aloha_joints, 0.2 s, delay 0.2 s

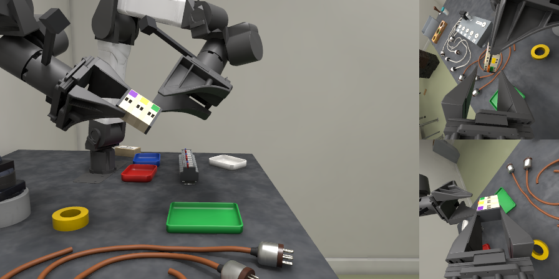R joints 86 -5 113 49 145 -75, 246 -21 218, 83 16 -53, -21 -79 -57, 39. L joints 25 10 93 64 36 57, 289 19 222, -22 -79 -57, -51 59 -62, 44. Camera 426 -495 264, -10 97 -20, 99 11 3
[0.433, 0.168, 1.629, 1.117, 0.631, 0.988, 0.59, 1.493, -0.086, 1.971, 0.852, 2.524, -1.313, 0.52]

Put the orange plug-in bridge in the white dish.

[0.435, 0.167, 1.667, 1.044, 0.629, 1.027, 0.19, 1.493, -0.086, 1.971, 0.852, 2.524, -1.313, 0.46]
